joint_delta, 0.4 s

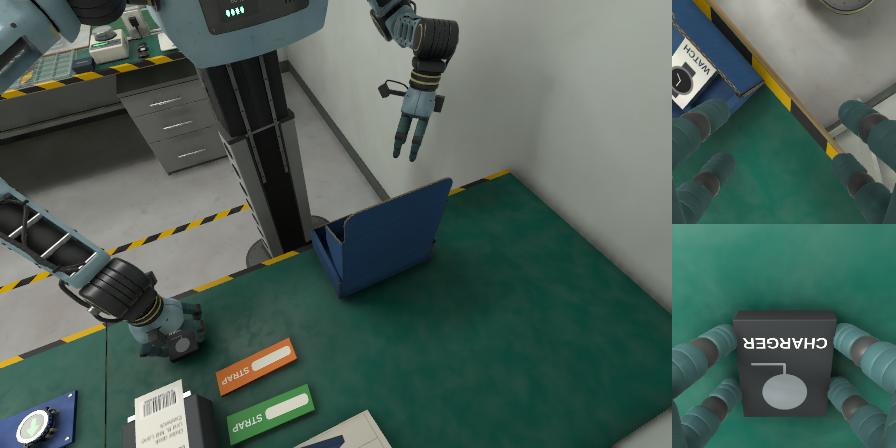R joints 52 72 -100 93 71 -45 -51, 353 -406 19, 0 0 -100, 15 99 0, 50, tips 19 -33 130, 19 34 131, -19 34 131, -19 -33 131. L joints -22 36 -2 138 42 -94 -24, 309 215 167, 11 -24 -96, -57 78 -26, 61, tips 19 39 131, 19 -39 131, -19 -39 131, -19 39 131. Torso joints 845. Base. Camera 724 -239 659, -53 31 -79, 56 83 -5

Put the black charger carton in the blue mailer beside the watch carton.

R529567528603492435625484t500512498i500479495m500480496r500519496 L499500500501499500500500t500500500i500500500m500500500r500500500 B500500500
